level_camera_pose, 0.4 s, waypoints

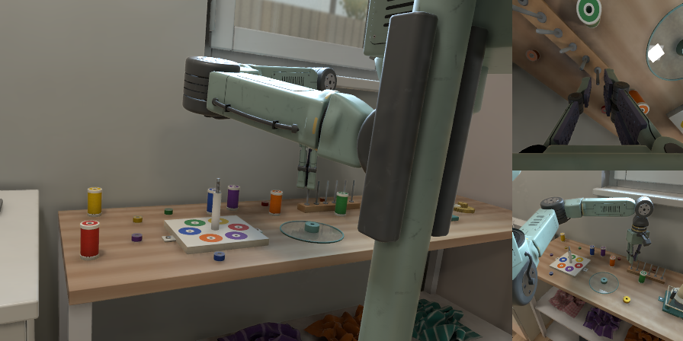R 148 202 1003, 0 100 0, -30 0 -95, 19. Base. Camera 280, 2 18 98, 100 -9 0
R537550501500600500470500405019 B500500500

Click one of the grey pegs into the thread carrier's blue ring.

R537555501500600500470500405019
